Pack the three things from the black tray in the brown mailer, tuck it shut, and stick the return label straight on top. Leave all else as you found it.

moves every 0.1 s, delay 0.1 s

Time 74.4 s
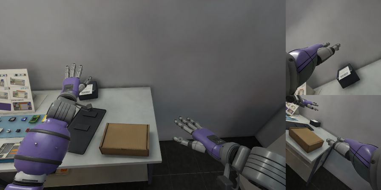C541 R542612307478596517474478594049t569588587i534646593m506657598r477648593e616570227 L427599378485571569516570431049t569413587i534355595m506343597r477352593e428598254

hold
R501500500500500500500
hold
R500500500
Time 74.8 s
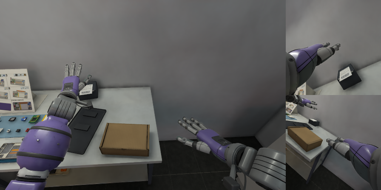C541 R544611306478596516475478594049t569588587i534646593m506657598r477648593e619566226 L426598379484571569516571431049t569413587i534355595m506343597r477352593e429598256

hold
Lt502503502i499501501m500502503
Lt505525517i492510512m499525522r501511512
Lt491559533i486522520m498577525r506555528
Lt457584534i486530522m500604489r511595506
Lt444572519i490528516m502581457r511590463
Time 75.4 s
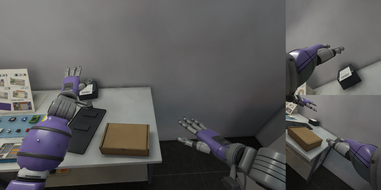C541 R544611306478596516475478594049t569588587i534646593m506657598r477648593e619566226 L426598379484571569516571431052t569452613i523371611m504399626r481388618e429598256

Lt457542504i494518509r507549447
Lt480519497r502512465
Lt493508498m500502493
Lm500500495r500500497
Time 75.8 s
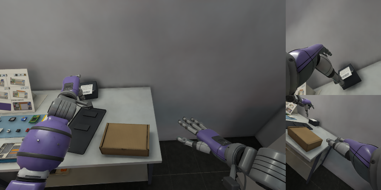C541 R544611306478596516475478594049t569588587i534646593m506657598r477648593e619566226 L426598379484571569516571431068t518509624i515394623m506457580r490460569e429598256

hold
Lm500499498r500500499
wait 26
L500501501t500497501i500503501
L499506502t500489502i500511502
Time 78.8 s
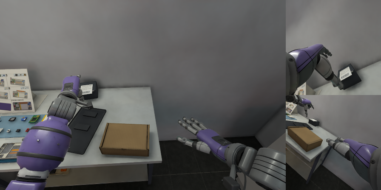C541 R544611306478596516475478594049t569588587i534646593m506657598r477648593e619566226 L426598379484571569516571431072t515512623i515395624m506456574r490460566e429598256

L499514504t500483501i500516501
L497525506i500514500
L496534509t500490500i500511500
L496535511t500489500i500511500
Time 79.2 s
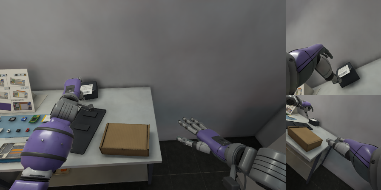C541 R544611306478596516475478594049t569588587i534646593m506657598r477648593e619566226 L425606381484571569516571431047t516496624i515412625m506456574r490460566e433598257

L496531512t500486500i500513500
L497520513t500488500i500512500
L497511515t500490500i500505500
L497504516t500493500i500505500
